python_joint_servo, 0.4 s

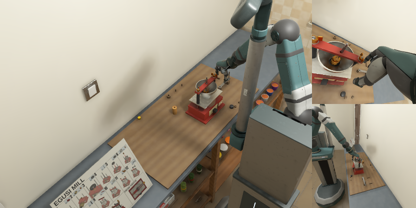R joints -66 24 121 -1 0, 255 483 243, 0 0 -100, 40 92 0, 41, tips 16 8 124, 15 85 125, 6 43 74. Torso joints 739. Base. Camera -890 -193 1378, 48 52 -71, 67 -74 -8
arm.servo_j([-1.158, 0.413, 2.105, -0.020, 0.003])
arm.gripper.move(0.041)
arm.move_thumb(0.016, 0.008, 0.124)
arm.move_index(0.015, 0.085, 0.125)
arm.move_middle(0.006, 0.043, 0.074)
torso.move(0.739)
base.move(0.000, 0.000, 0.000)

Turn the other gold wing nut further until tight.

arm.servo_j([-1.163, 0.399, 2.130, -0.031, 0.007])
arm.move_thumb(0.016, 0.009, 0.124)
